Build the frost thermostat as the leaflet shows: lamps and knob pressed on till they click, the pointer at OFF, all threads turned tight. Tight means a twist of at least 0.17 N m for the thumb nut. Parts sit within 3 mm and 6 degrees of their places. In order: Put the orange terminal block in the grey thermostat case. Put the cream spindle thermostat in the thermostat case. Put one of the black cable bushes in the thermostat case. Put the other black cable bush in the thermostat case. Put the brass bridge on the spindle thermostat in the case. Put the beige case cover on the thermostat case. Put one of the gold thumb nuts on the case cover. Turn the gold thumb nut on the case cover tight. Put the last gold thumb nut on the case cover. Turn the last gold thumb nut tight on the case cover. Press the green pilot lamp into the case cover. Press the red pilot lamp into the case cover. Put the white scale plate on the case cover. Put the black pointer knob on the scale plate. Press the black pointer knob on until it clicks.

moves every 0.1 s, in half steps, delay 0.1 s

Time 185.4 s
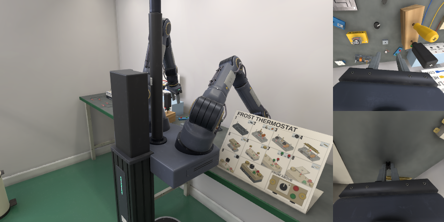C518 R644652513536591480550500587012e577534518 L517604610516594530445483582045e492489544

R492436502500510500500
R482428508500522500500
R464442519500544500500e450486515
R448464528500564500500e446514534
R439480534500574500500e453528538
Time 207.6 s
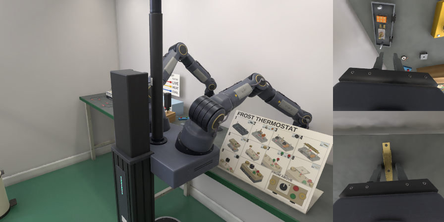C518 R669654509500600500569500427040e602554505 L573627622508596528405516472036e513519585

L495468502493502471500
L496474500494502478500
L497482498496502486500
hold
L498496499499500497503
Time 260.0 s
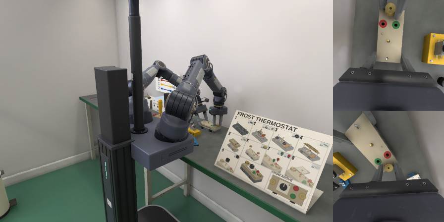C518 R586643598500600500593500537032e547535550 L567648618528590466423500436066e485552633

R499498497500400500500
R499498497501398498500
R501498498501398498493e526500487
R499500497500398500500
R498498499500402500500
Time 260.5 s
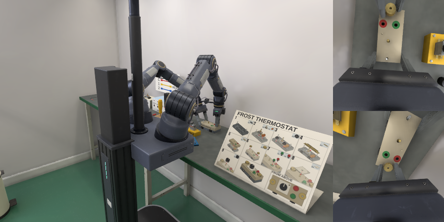C518 R586643598500600500523500597032e554534546 L567648618528590466423500436066e485552633

R499498497500416500500
R501498498500442500493e513506494
R499498497500490500493
R498498499502538501500
R499498497502574501500
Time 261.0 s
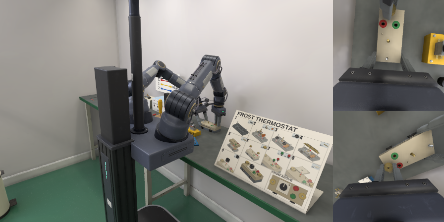C518 R586643598500600500478500597023e557534544 L567648618528590466423500436066e485552633

R499498497500594500493
R499498497500602500504e470504520
R499498497500602500500
R499498497500602500500
R498498499500602500500
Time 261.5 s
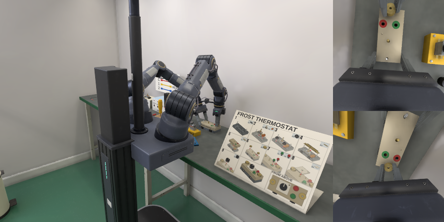C518 R586643598500600500562500578022e550534548 L567648618528590466423500436066e485552633

R498498499500602500500
R498498499500602500500e467512521
R497498498500600500500
R497500498500600500500
R498500499500602500500
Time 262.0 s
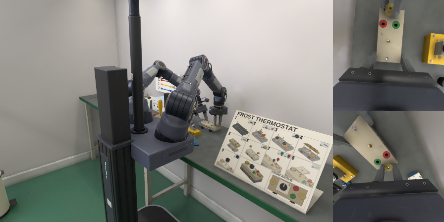C518 R586643598500600500600500493022e542536553 L567648618528590466423500436066e485552633

R498498499500602500500
R498500499500600500500e477520517
R498500499500600500510
R498498499500582500509
R498498499502562501500
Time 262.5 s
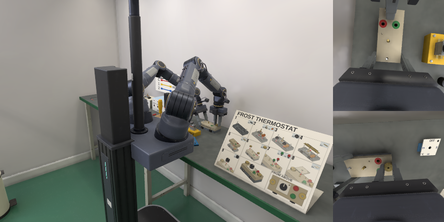C518 R586643598500600500553500415022e536540556 L567648618528590466423500436066e485552633

R498498499502532501500
R500500496500510500500
hold
hold
R499498497
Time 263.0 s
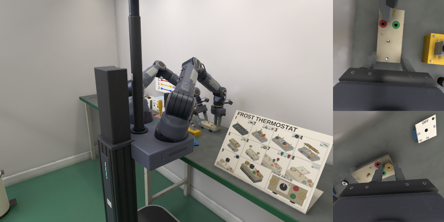C518 R586643598500600500534500406031e535540557 L567648618528590466423500436066e485552633

hold
R499498497500500500500
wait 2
R499498497500476500500
R499498497500450500500e508500498
R501498498500426500500
R499500497500408500500
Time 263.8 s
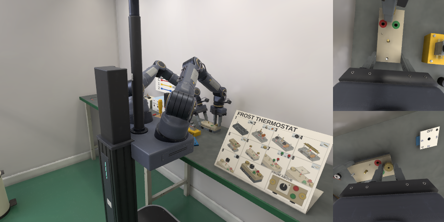C518 R586643598500600500564500423031e537539556 L567648618528590466423500436066e485552633

R500498496500400500500
R500498496500400500500
R499498497500400500500e522494490
R501498498501398498500
R501498498501398498500
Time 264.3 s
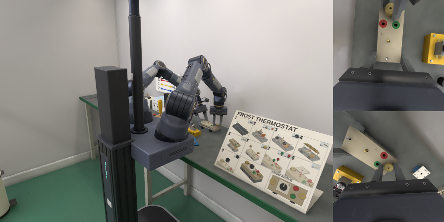C518 R586643598500600500600500509031e543536552 L567648618528590466423500436066e485552633

R499500497500400500500
R499498497500400500500
R499498497500396500500e527500485
R499498497500400500500
R500498500500398500493
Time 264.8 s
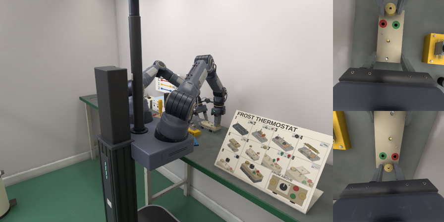C518 R586643598500600500549500587031e551534547 L567648618528590466423500436066e485552633

R501498498500400500500
R499498497500402500500e526504487
R499498497500416500493
R498498499502444501500
R498498499502492501493
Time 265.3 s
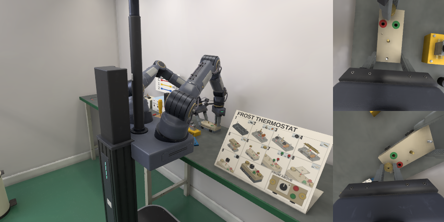C518 R586643598500600500472500596024e558534544 L567648618528590466424500436066e485552633

R498498499500536500500
R499498497500572500500
R499498497500592500500e471502518
R499498497500602500500
R499498497500600500500
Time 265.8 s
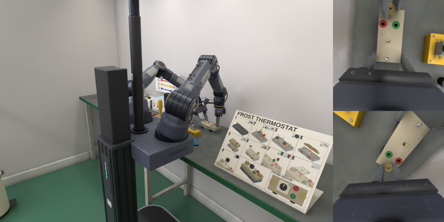C518 R586643598500600500537500593024e552534547 L567648618528590467423500436066e485552633

R499498497500602500500
R499498497500602500500
R499498497500602500500e469510522
R499498497500602500500
R497498498498600499500
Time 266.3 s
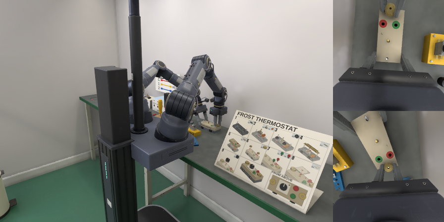C518 R586643598500600501598500522024e545535551 L567648618528590466423500436066e485552633

R498498499500602500500
R498498499500604500500
R498498499500602500500e474518517
R498498499500602500500
R498498499500600500510
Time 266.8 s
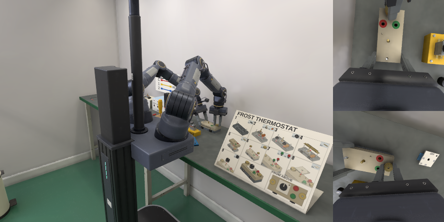C518 R586643598500600500573500432024e537539555 L567648618528590466423500436066e485552633

R498498499502584501508
R498498499502560501500
R498498499500532500500
R498498499500510500500
hold
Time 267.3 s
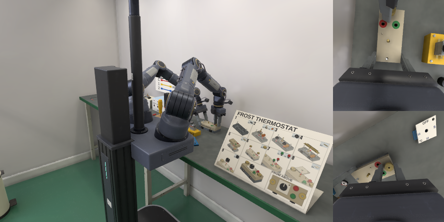C518 R586643598500600500534500406032e535540557 L567648618528590466423500436066e485552633

hold
hold
hold
R499498497500476500500e502504501
R499498497500450500500
R499500497500426500500
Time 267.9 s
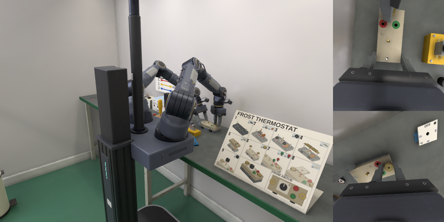C518 R586643598500600500551500414032e535540557 L567648618528590466423500436066e485552633

R500498496500408500500
R500498496500398500500
R500498496500396500500e525494489
R499498497500398500500
R499498497500400500500
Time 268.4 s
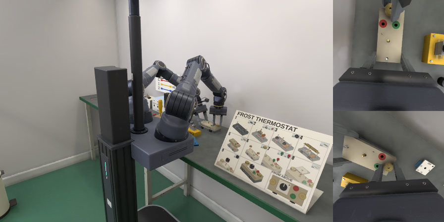C518 R586643598500600500599500489032e542537553 L567648618528590466423500436066e485552633

R501498498503398499500
R501500498502398501500
R501498498500398500500e525500489
R499498497501396498500
R498498499501398498500
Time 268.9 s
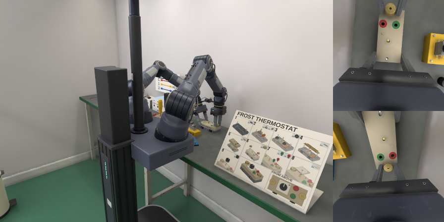C518 R586643598500600500565500576032e550534548 L567648618528590466423500436066e485552633

R499498497500400500493
R499498497500400500500
R499498497500404500500
R501498498500418500500e517506491
R501498498500442500500
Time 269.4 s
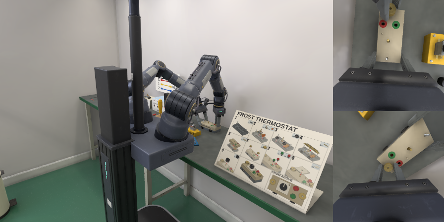C518 R586643598500600500481500598025e557534544 L567648618528590466423500436066e485552633

R498498499500490500493
R498498499500536500500
R498498499500572500500
R498498499501594498500
R498498499501602498493
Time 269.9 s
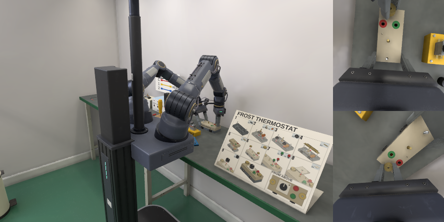C518 R586643598500600500518500598023e554534546 L567648618528590466423500436066e485552633

R498498499502604501504
R498498499502602501500e470508520
R498500499500602500500
R498498499500602500500
R498498499500602500504
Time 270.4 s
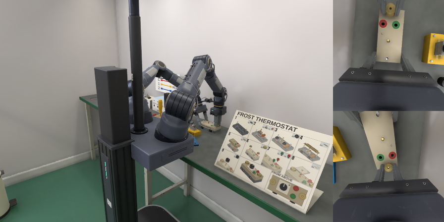C518 R586643598500600500592500540022e546535550 L567648618528590466423500436066e485552633

R498500499500602500500
R498500499500602500500e474514517
R498500499500602500500
R498498499500602500500
R498500499500602500500e474520517
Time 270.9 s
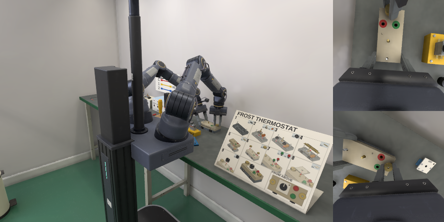C518 R586643598500600500585500448022e539538554 L567648618528590466423500436066e485552633

R498500499500600500510
R498498499500582500509
R498498499500562500500
R498498499502536501500
hold
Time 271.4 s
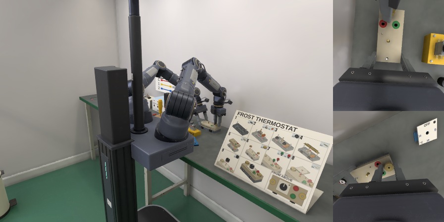C518 R586643598500600500534500406031e535540557 L567648618528590466424500436066e485552633

R500500496
hold
hold
hold
R499498497500476500500
R499498497500448500500e508500498
